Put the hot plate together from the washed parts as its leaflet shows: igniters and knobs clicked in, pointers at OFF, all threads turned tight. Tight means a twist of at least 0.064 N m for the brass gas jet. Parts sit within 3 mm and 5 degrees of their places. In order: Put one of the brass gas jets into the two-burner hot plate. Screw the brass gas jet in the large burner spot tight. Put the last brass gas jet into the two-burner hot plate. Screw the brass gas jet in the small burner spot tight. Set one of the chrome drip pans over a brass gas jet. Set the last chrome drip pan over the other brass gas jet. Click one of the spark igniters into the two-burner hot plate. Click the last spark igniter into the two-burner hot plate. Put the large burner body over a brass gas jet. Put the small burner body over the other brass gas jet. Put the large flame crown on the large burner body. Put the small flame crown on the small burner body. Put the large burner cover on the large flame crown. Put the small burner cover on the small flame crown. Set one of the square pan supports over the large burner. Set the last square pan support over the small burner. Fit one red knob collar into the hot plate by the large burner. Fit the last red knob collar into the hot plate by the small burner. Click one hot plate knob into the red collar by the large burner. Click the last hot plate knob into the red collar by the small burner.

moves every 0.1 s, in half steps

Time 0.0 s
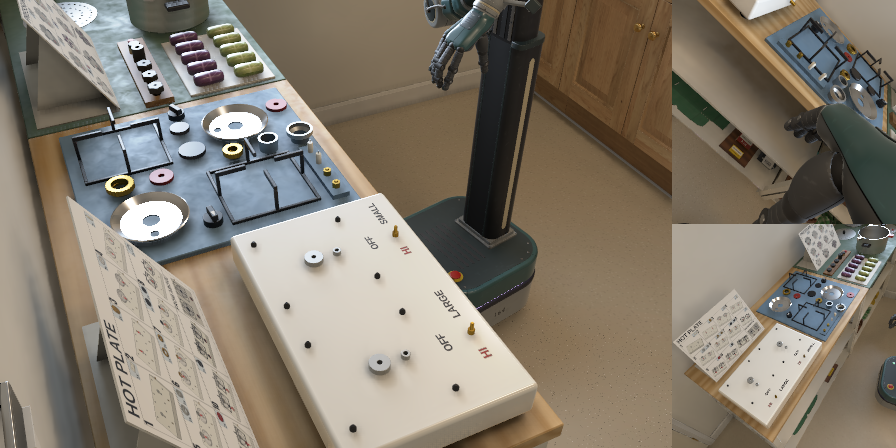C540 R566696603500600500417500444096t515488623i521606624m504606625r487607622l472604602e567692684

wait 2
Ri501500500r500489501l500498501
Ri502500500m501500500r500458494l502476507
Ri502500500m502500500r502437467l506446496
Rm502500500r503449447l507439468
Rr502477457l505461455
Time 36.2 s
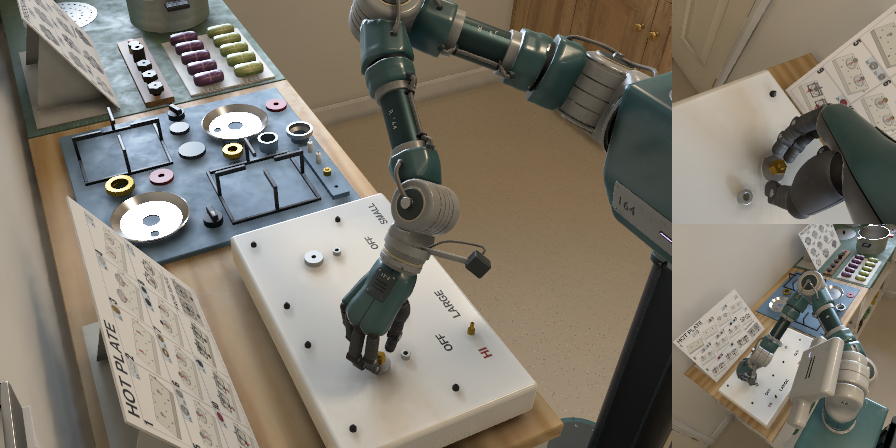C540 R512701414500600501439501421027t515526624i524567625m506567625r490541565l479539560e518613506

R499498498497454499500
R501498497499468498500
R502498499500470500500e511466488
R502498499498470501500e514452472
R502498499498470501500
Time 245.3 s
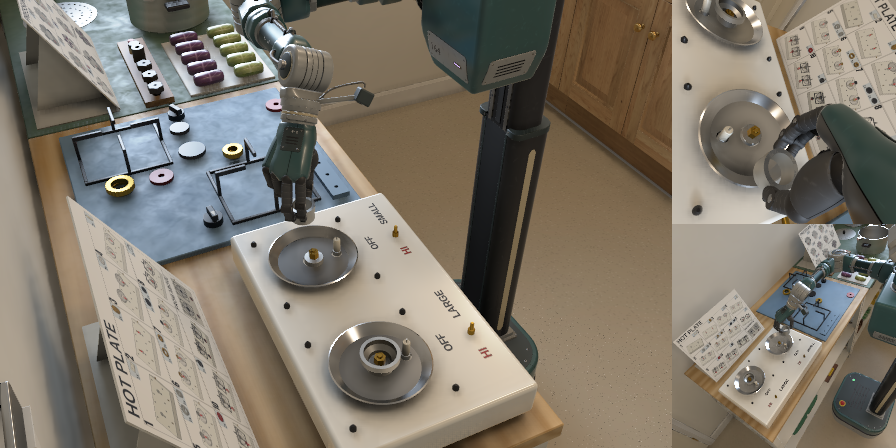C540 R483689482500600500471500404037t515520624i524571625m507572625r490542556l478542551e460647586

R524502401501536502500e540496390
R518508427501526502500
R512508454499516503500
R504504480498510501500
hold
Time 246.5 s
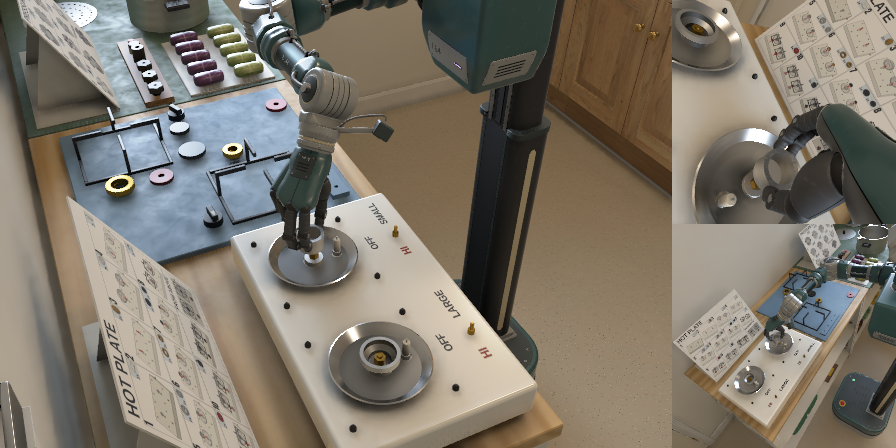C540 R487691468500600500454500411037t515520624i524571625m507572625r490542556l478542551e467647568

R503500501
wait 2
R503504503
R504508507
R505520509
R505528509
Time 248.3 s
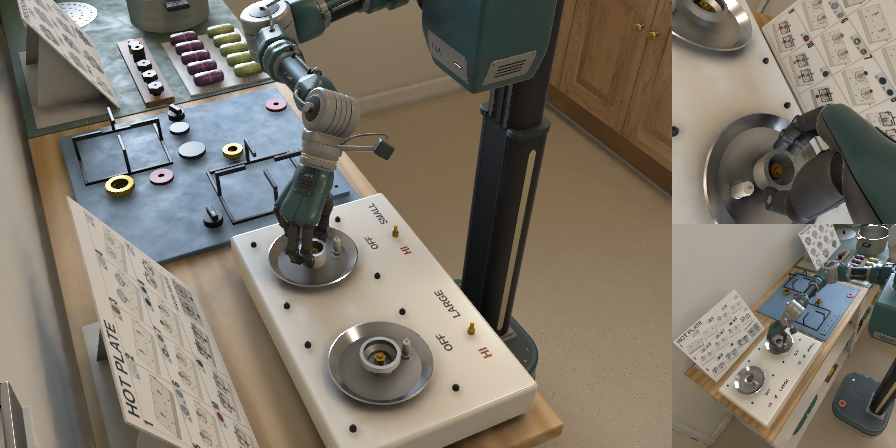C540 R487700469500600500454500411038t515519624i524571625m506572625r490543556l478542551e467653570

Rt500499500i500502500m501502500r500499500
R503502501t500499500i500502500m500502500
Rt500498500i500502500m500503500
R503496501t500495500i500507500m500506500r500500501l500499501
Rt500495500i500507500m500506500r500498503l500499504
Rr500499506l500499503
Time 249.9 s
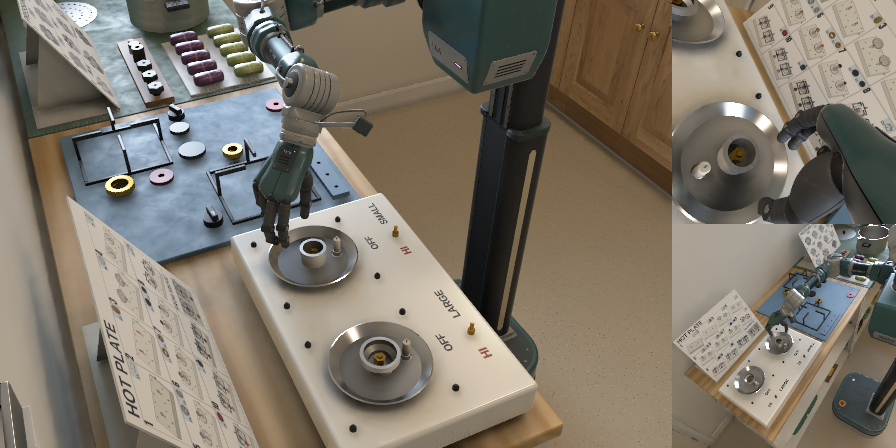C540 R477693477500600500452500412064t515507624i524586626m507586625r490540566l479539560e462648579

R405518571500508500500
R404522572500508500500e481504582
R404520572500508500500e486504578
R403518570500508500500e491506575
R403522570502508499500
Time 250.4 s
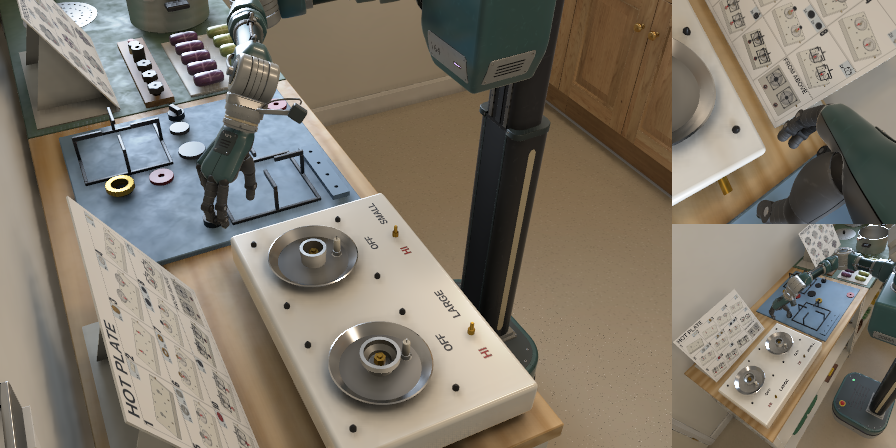C540 R450698496500600499446500416067t515506624i524587625m507588625r490540566l479539560e457650601

R403522570501508502500
R404522572501508502500
R404520572500508500500
R403520570500506500500e503500547
R403522570500506500500
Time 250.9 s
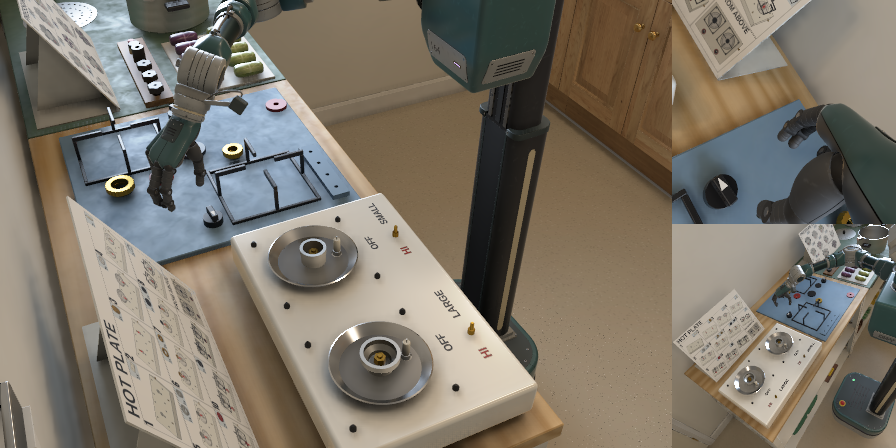C540 R424704515500600500441500419067t515506624i524587625m507588625r490540566l479539560e457652616

R403518570501508502500
R403518570501508502500
R404520572501508502500
R407520569500508500500
R415516562498508501500
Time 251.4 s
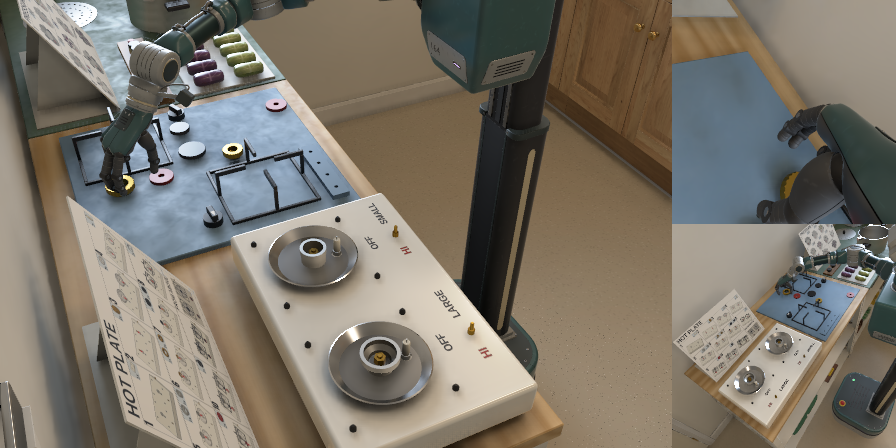C540 R397709533500600500435500424067t515506624i524587625m507588625r490540566l479539560e458654621

R437512546e499502492
R461506530501504502500
R483502514
hold
hold
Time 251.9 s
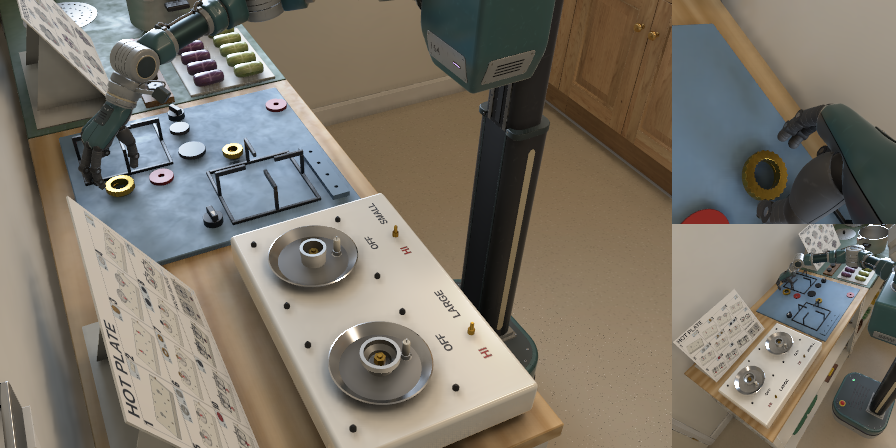C540 R387712541500600500433500426067t515506624i524587625m507588625r490540566l479539560e458655620

hold
hold
hold
R505496496
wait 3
R502506499
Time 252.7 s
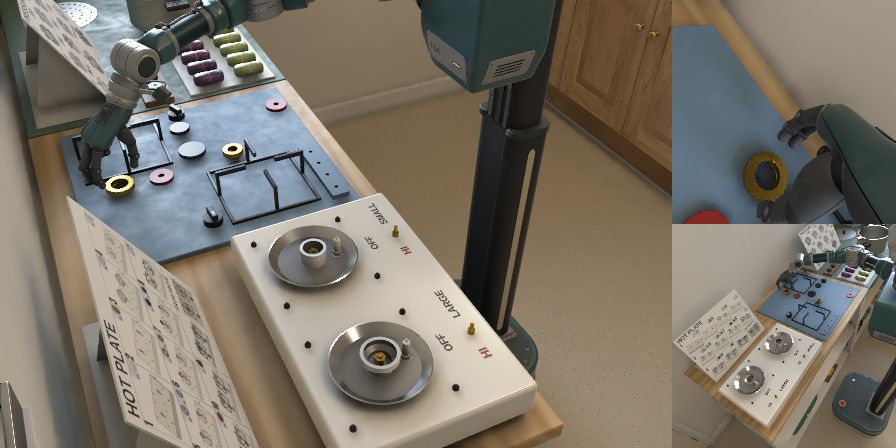C540 R387711540500600500433500426067t515506624i524587625m507588625r490540566l479539560e458655620

R503514501
R503526501
R503530501
R504526499
R504516499t500504500i500497500m500497500
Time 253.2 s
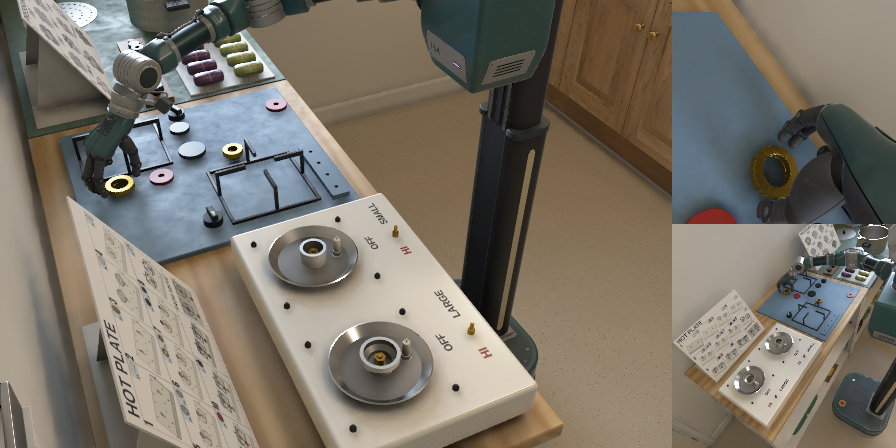C540 R387718541500600500433500426067t515506624i524587625m507588625r490540566l479539560e459658619

R504506499t500506500i500495500m500495500
Rt500506500
R502500499t500505500i500495500m500495500
Rt500504500i500495500m500495500
Rt500504500i500495500m500495500
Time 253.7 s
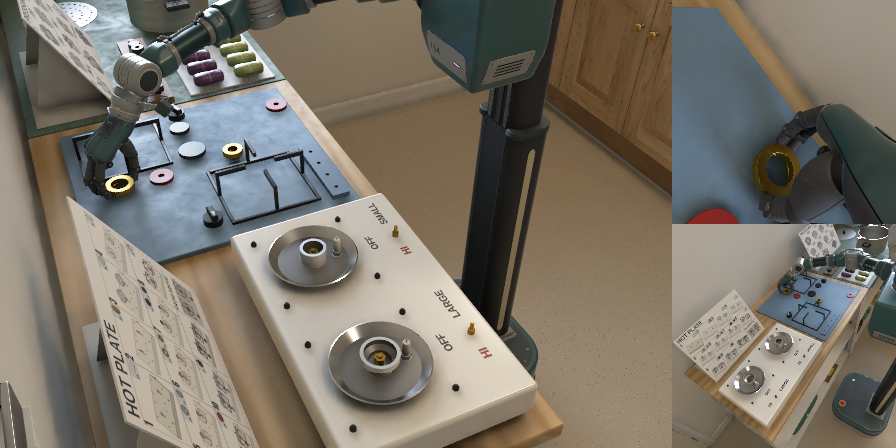C540 R387719541500600500433500426054t515512624i524581625m507581625r490540566l479539560e459658618

R504498499t500499500i500499500m500495500
Rm500495500
Rt500504500i499498500m500499500
R504496501t501511499i499495499m500498499r500500498l500500498
R504488501t501517498i499493499m500496498r500500497l501500497
R508474498m499494498
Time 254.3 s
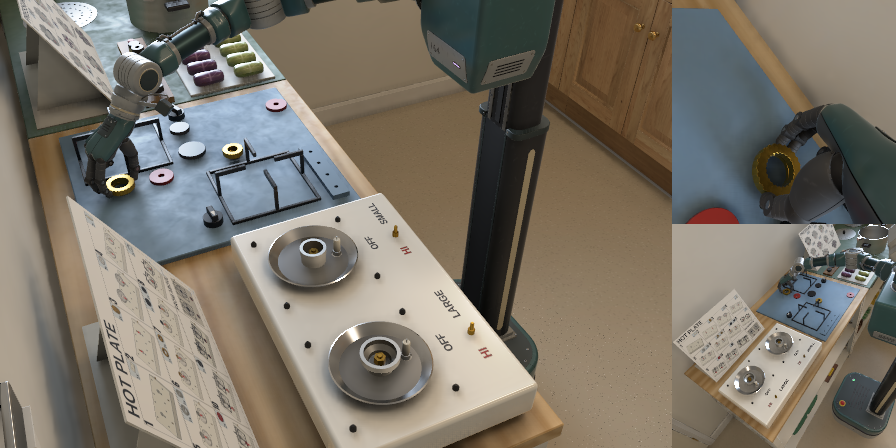C540 R387718541500600500433500426050t515514624i524579625m507578625r490540564l479539557e459658619

R521452493500498500500t501515498i500491499m499492498r500500497l501501497
R537436490500494500500r500500497
R562428484500490500500l500500498
R581428478500488500500m500493499r500500497l500500498
R589430475500488500500e501468529
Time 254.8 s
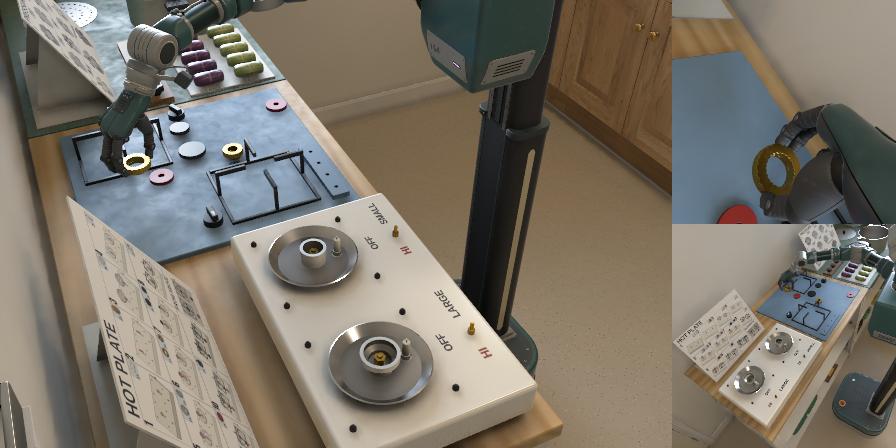C540 R401702537500600500439499421049t515514624i524579625m506577625r490540560l479540554e459652626

R583436477500488500500i499492499r500501497l500501498e501468523
R565452481502490499500
R544470488501494497500
R521486493r499501499l500501498
R508494498
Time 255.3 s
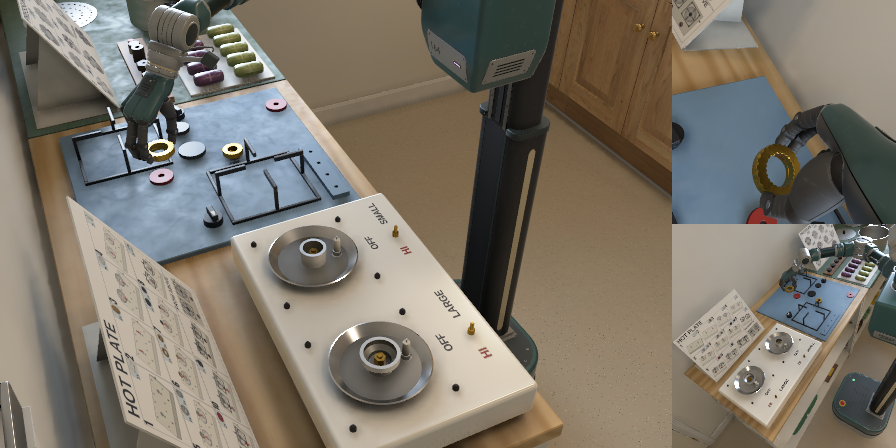C540 R413693534500600500443500418049t515514624i524579625m506577625r490541557l479541552e459647630

hold
Rt500515498r500502499
hold
B500504500
B499511500
B497520500
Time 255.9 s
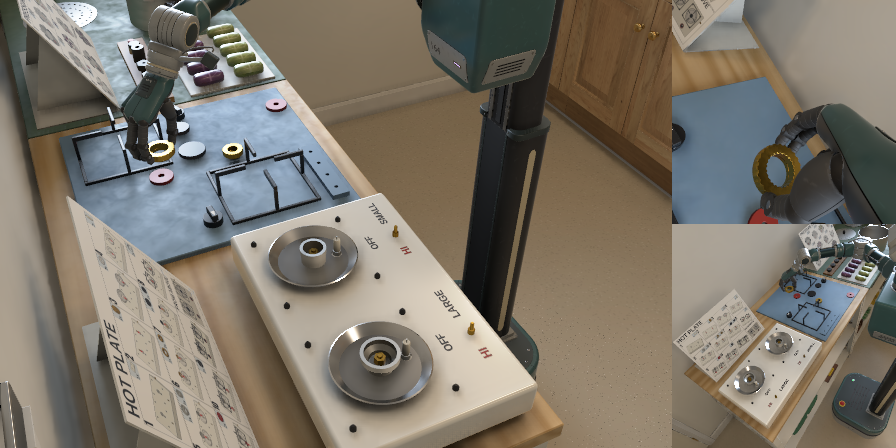C540 R413693533501600500443500418049t514514624i524579625m506577625r490543556l478542551e460647628

B496529500
B495536500
B494543500
B493549500
B492555500
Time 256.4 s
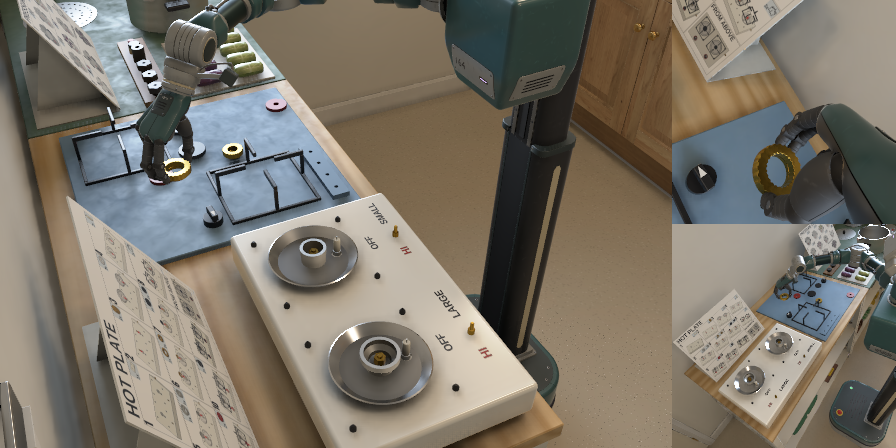C540 R424693516500600500443500418049t514514624i524579625m506577625r490543556l478542551e471647612

B492560500
B491565501
B491568500
B490571500
B490572500
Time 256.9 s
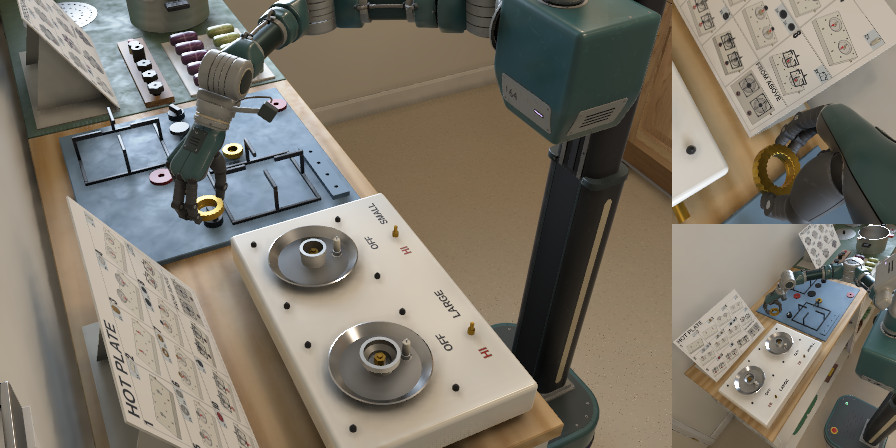C540 R443693487500600500443500418049t514514624i524579625m506577625r490543556l478542551e490647583

B490573500
B490573500
Rt502515498 B490572500
B491569500
B491566500
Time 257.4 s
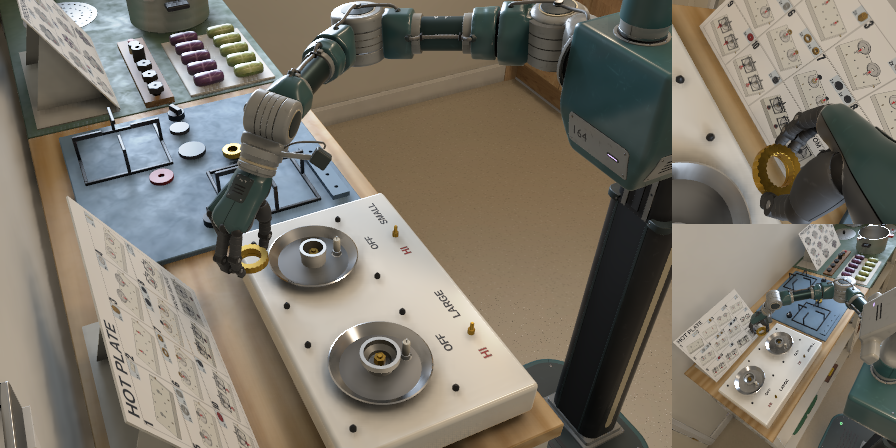C540 R463693457500600500443500418049t515514624i524579625m506577625r490543556l478542551e511647551

B492562500
B492557500
B493551500
B494545500
B495539500
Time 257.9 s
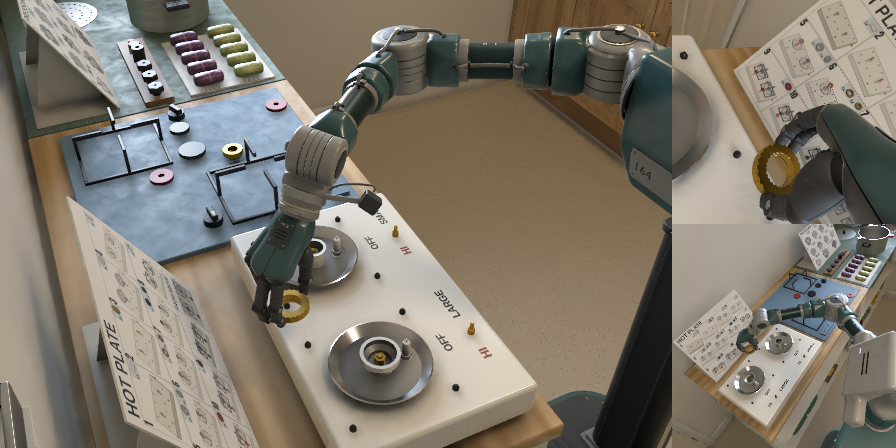C540 R479693432500600500443500418049t515514624i524579625m506577625r490543556l478542551e527647526

B495532500
B496524500
B498515500
hold
hold
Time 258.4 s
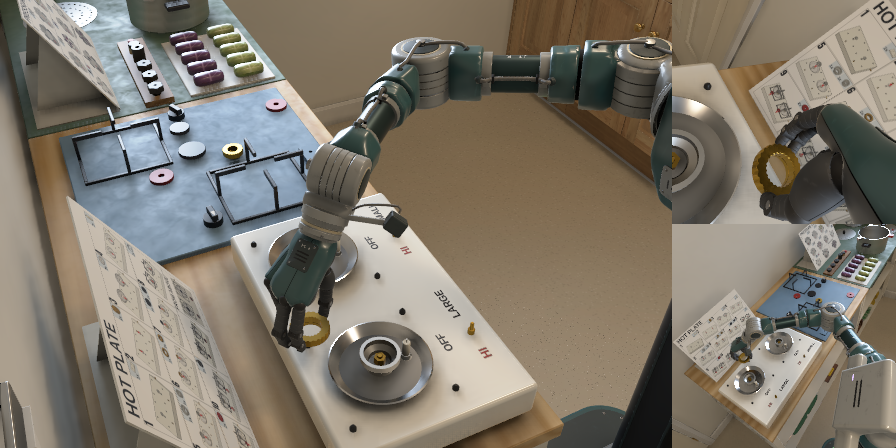C540 R487693420500600500443500418049t515514624i524579625m506577625r490543556l478542551e533647517

hold
hold
hold
hold
hold
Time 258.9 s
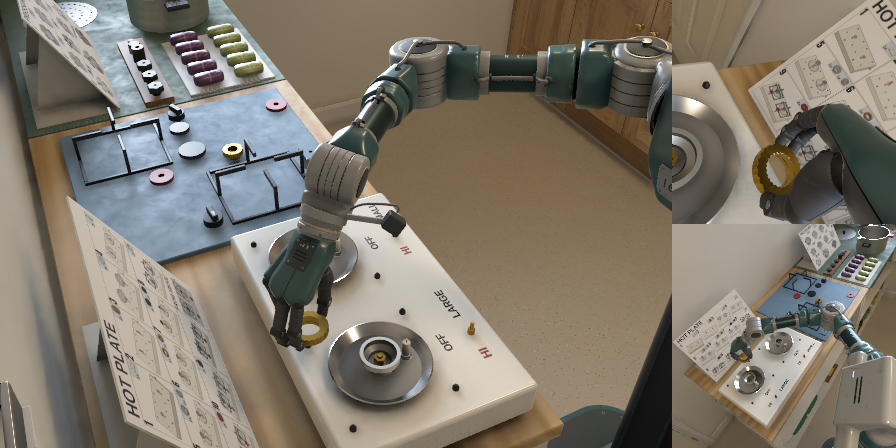C540 R487693421500600500443500418049t515514624i524579625m506577625r490543556l478542551e533647517

hold
R516494497500498500500
R532490494500496500500
R557486488500492500500
R577484485500490500500
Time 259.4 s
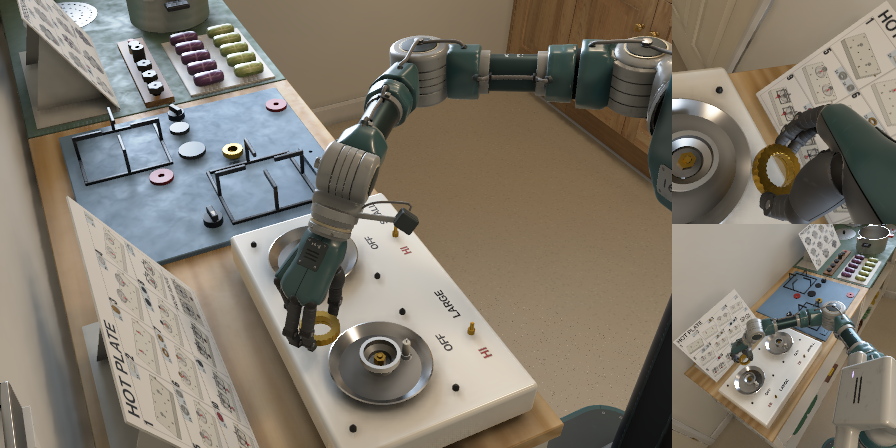C540 R493692420500600500446500416049t515514624i524579625m506577625r490543556l478542551e533647518

R589484483500488500500
R587486482500486500500
R567492486500490500500
R545496489500494500500
R523496494
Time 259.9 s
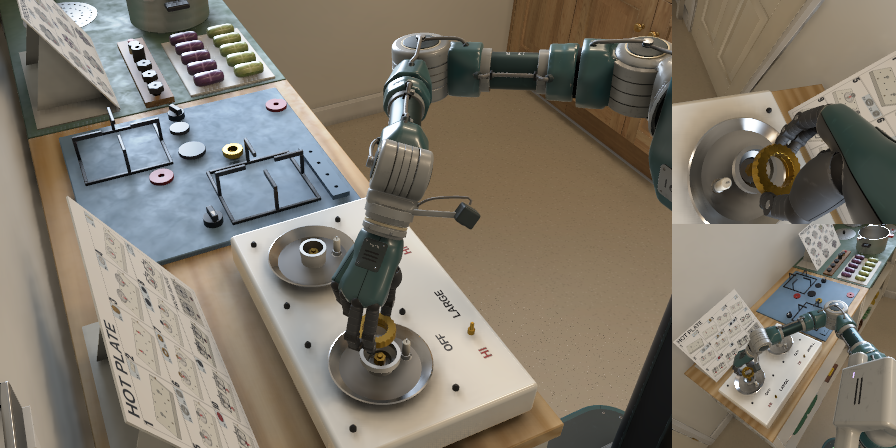C540 R511689416500600500454500411049t515514624i524579625m506577625r490543556l478542551e534646520

Rt500515498i498491499m501493498
hold
hold
hold
R503502497
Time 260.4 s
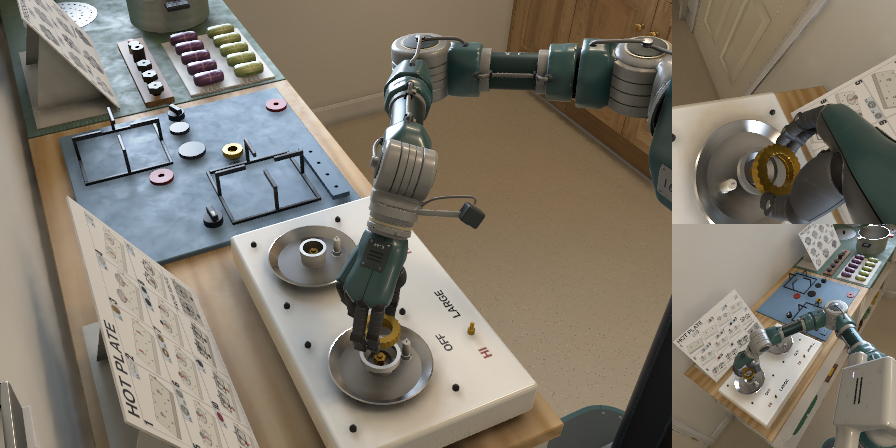C540 R512689416500600500454500411049t515514624i523578625m507577625r490543556l478542551e534646520

R504506492
R503516489e498502494
R503522489
R504524492
R503524497
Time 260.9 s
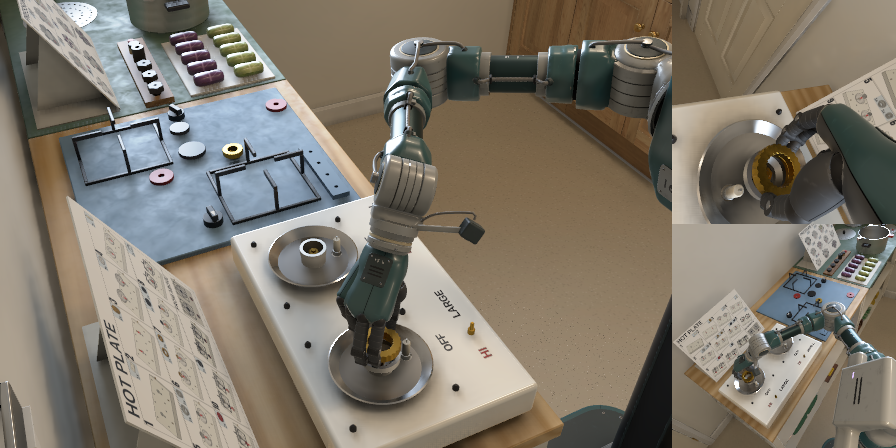C540 R512694414500600500454500411049t515514624i523578625m507577625r490543556l478542551e533648518

R502516499
R504510499
hold
hold
hold
R502500499
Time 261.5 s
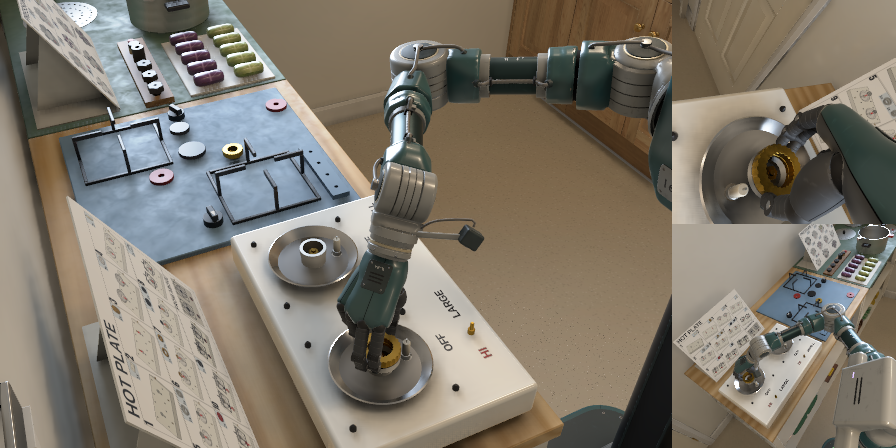C540 R512697414500600500454500411049t515514624i523578625m507577625r490543556l478542551e534649518

R502502499t501512499i500494500m499495499
Rt500504500i500498500m500498500
R504502499t500499500i500501500m500501500
Rt500499500
Rt500498500i500502500m500502500
R504498501t500498500i500502500m500502500
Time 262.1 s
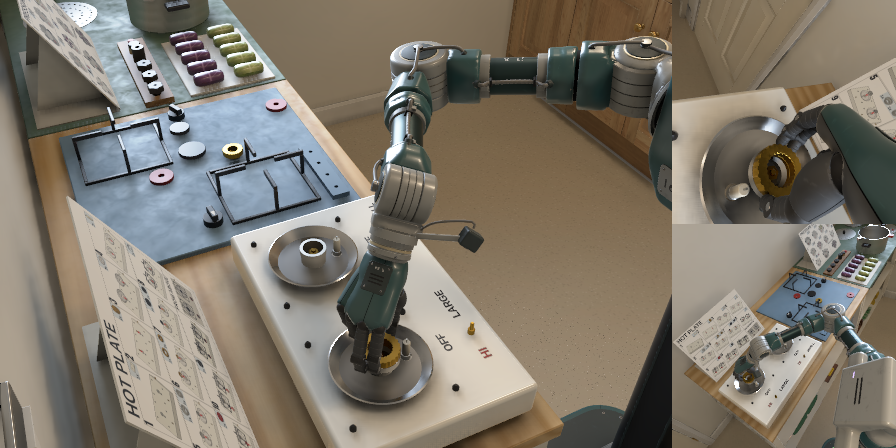C540 R512697414500600500454500411053t514511624i523580625m507579625r490543556l478542551e534649518

R505496503t500495500i500506500m500507500r500499501l500499501
Rt500494500i500507500m500508500r500500503
Rt500496500r500499504l500499504
Rr500497504l500499503
Rm499501500r500498506l501499506
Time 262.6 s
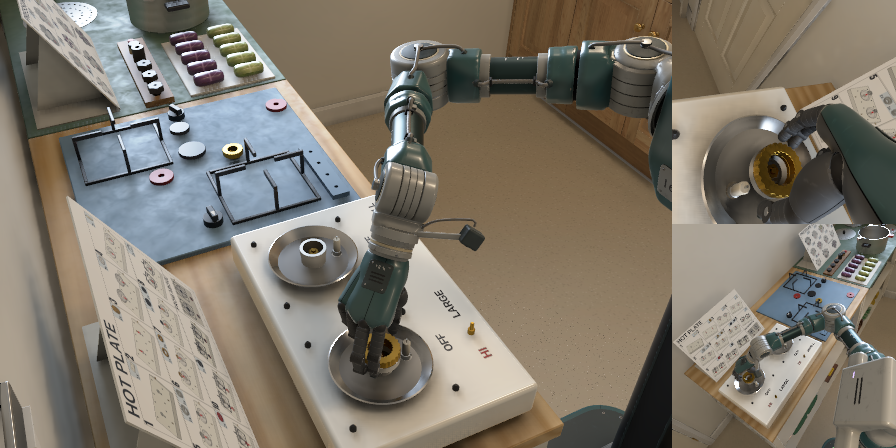C540 R512697414500600500454500411067t514506624i523588626m507587625r490541560l478540554e534649518

hold
Rl501499504
R502496499t501500500r500500502l500500502
R502488499
R501476502l500500501
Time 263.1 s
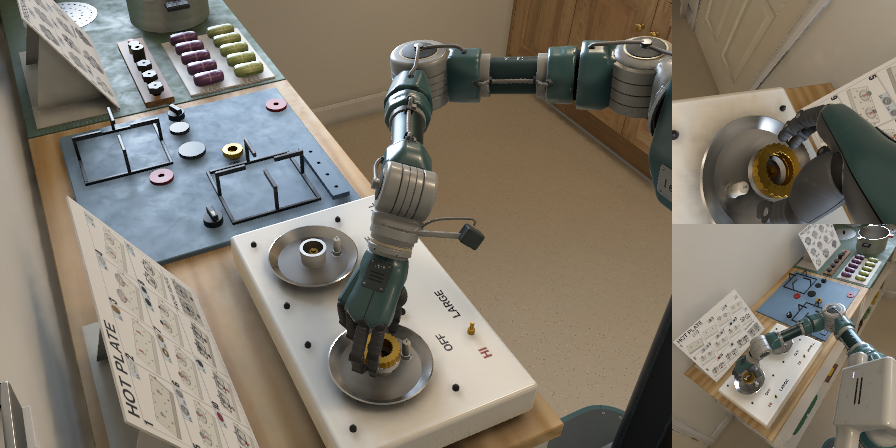C540 R512696414500600500454500411067t515506624i523588626m506587625r490540565l478539559e534649518

R499466509500502500500
R494464521500504500500t500505500i500496500m500495500
R488468533500508500500
R487476536500508500500t500505500i500496500m500495500
R487488532500506500500t500501500i501500500m500499500
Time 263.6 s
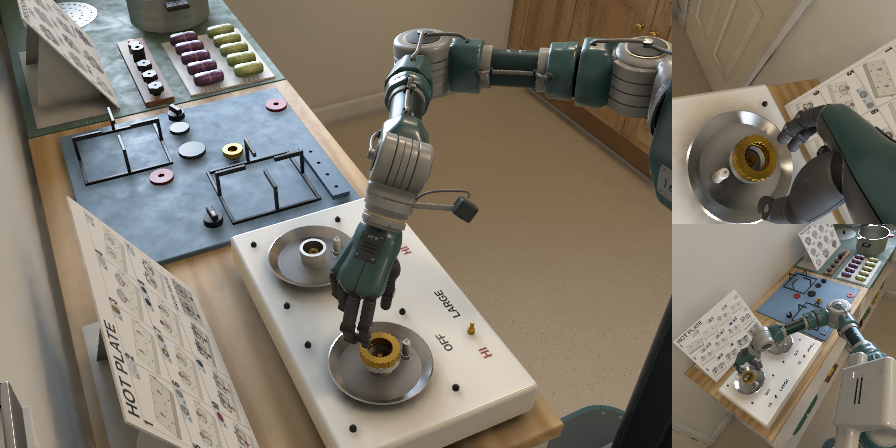C540 R509688420500600499450499413058t515510624i523584626m506583625r490540566l479539560e535646524

R492496520502504499500t500505500i500497500m500497500r500500499l500500499
Rt500501500i500498500m500499500r500500501l501500500
Rt500503500m500498500r500500501
Rt499500500i500499500m501500500r500500501
hold
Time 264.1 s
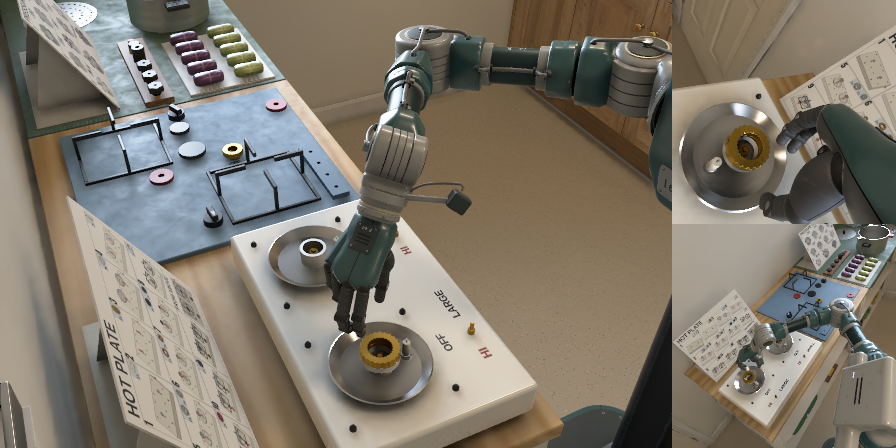C540 R508688423500600500448500414053t515513624i524582626m507581625r490540566l479539560e536645525

B500499500
B500495500
Rm499500500 B500490500
B500485500
B500481500
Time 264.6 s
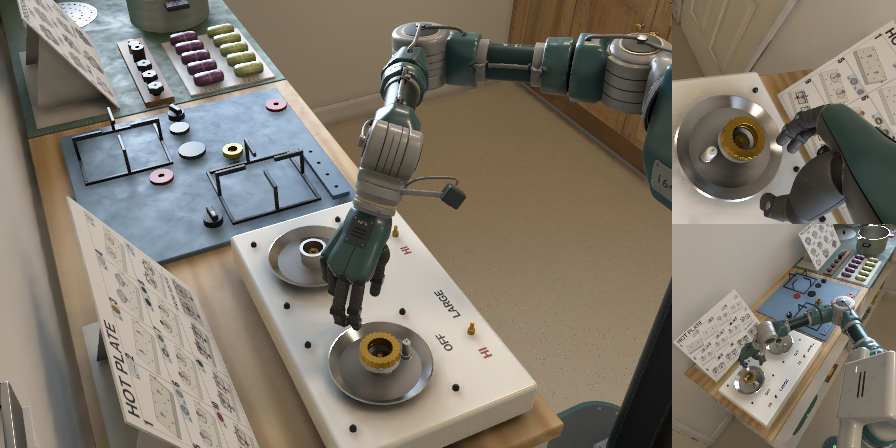C540 R506688427500600500449500414053t515513624i524581626m506581625r490540566l479539560e534645529

B500476500
B499471500
B499467500
B499463500
B500459500
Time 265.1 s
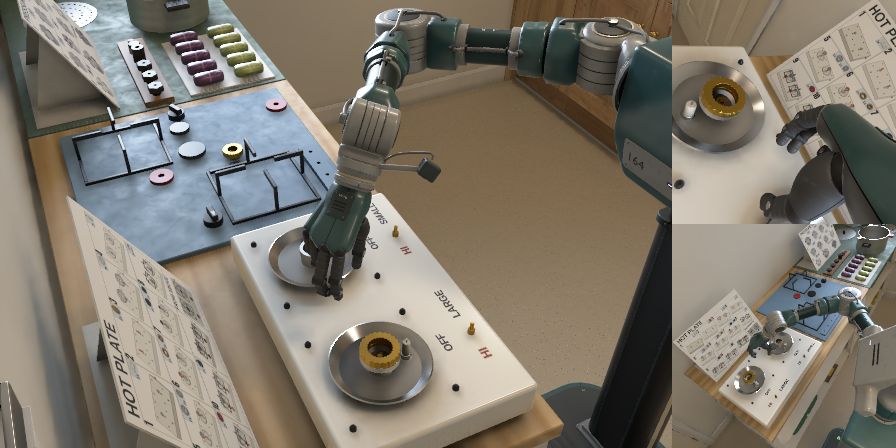C540 R499688442500600500449500414053t515513624i524581626m506581625r490540566l479539560e528645543

B500456500
B499453500
B499451500
B499448500
B499446500
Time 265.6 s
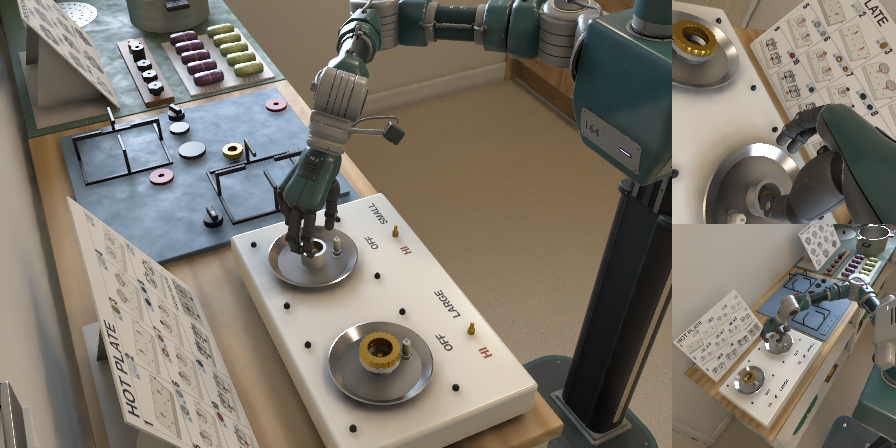C540 R488688466500600500449500414053t515513624i524581626m506581625r490540566l479539560e517645565

B499444500
B499444500
B499443500
B499443500
B499443500
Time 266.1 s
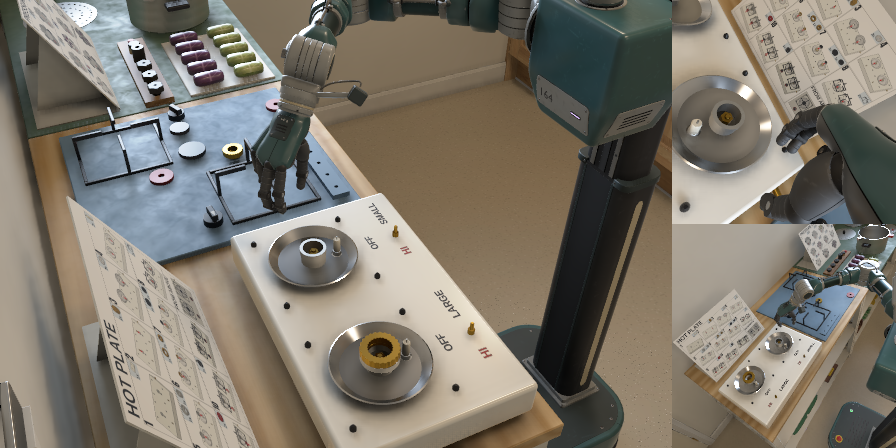C540 R476688493500600500449500414053t515513624i524581626m506581625r490540566l479539560e505645592

B499444500
B500446500
B500447500
B499449500
B499451500
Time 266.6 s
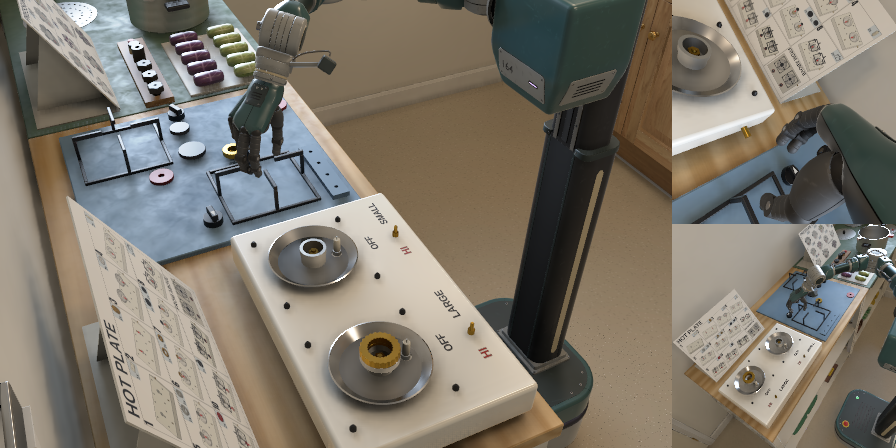C540 R464688518500600500449500414053t515513624i524581626m506581625r490540566l479539560e493645618

R504498501 B499455499
B500458499
B499461500
B500465501
B500469500
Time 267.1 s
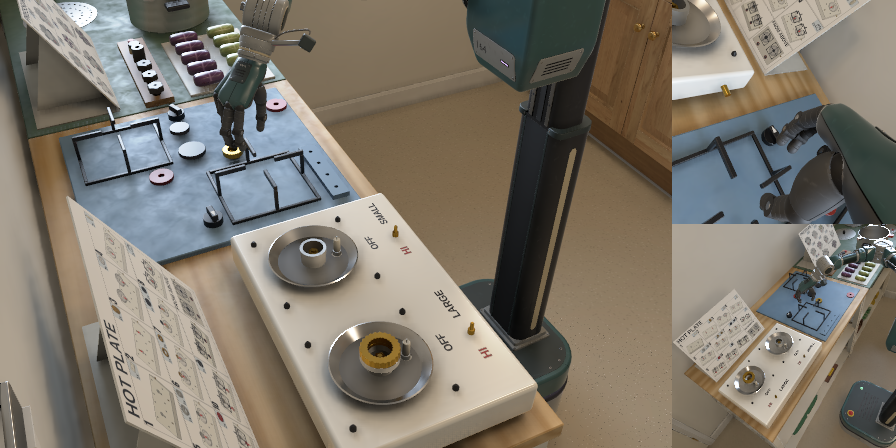C540 R455688538500600500449500414053t515513624i524581626m506581625r490540566l479539560e484645638

B500474500
B499478500
B499483500
B500488500
B500493500
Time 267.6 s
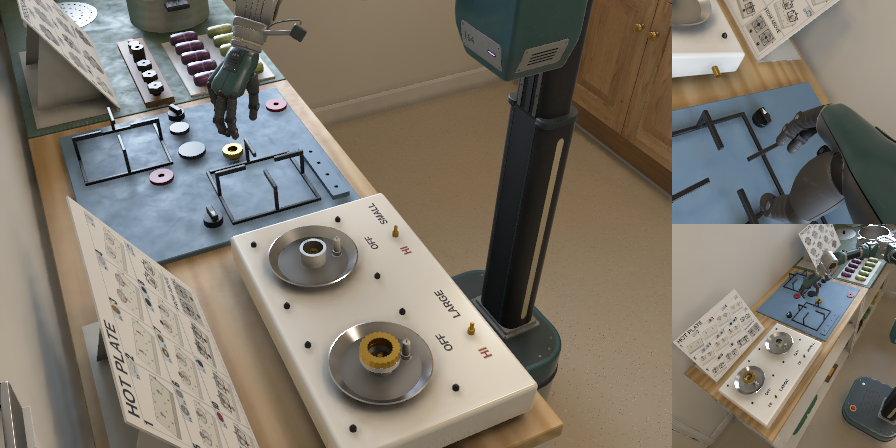C540 R451688546500600500448500414053t515513624i524581626m506581625r490540566l479539560e479645648

hold
hold
hold
hold
hold
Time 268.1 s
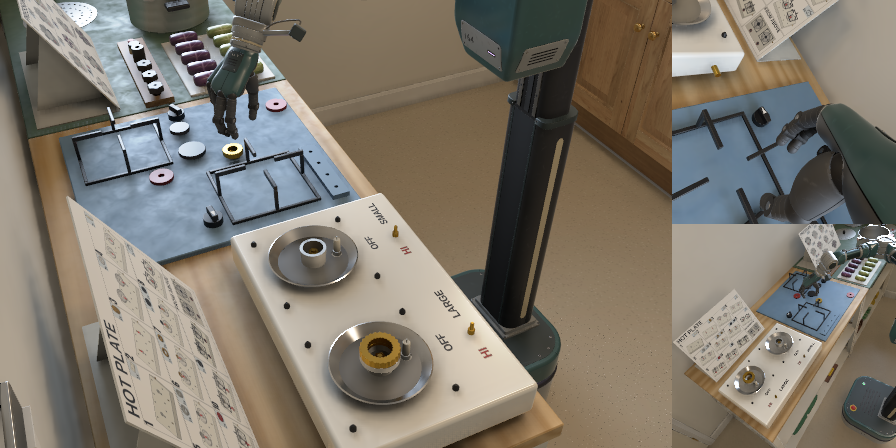C540 R451688546500600500449500414053t515513624i524581626m506581625r490540566l479539560e479645649

R499506509500502500500
R494516519500504500500
R487532536500510500500
R478544549500514500500
R473558559500516500500
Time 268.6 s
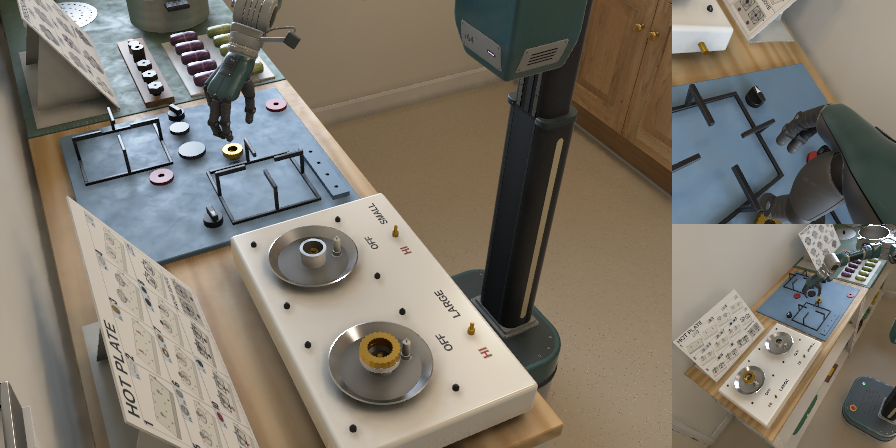C540 R447695555501600500442500419053t515513624i524581626m506581625r490540566l479539560e482648654

R471566564501516502500
R475568559501514502500
R480560549500512500500
R485546532500510500500
R492530520
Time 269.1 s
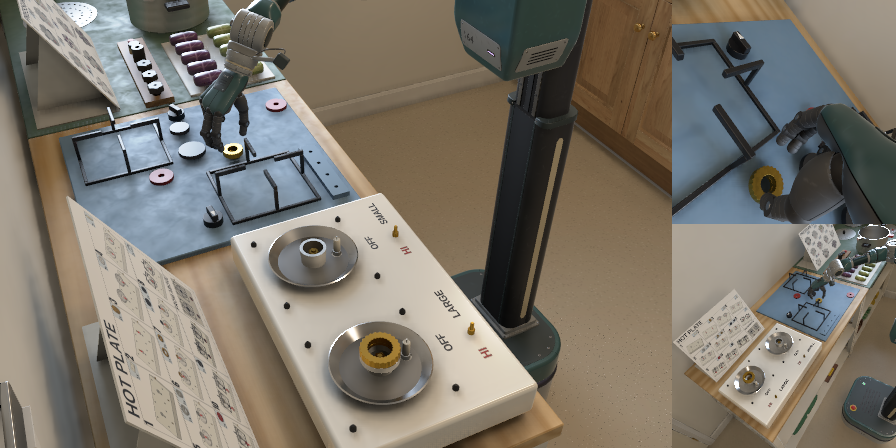C540 R441711568501600500433500425053t515513624i524581626m506581625r490540566l479539560e487653663

R499514509501502502500
hold
R502498499
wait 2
R504502501
R504508505
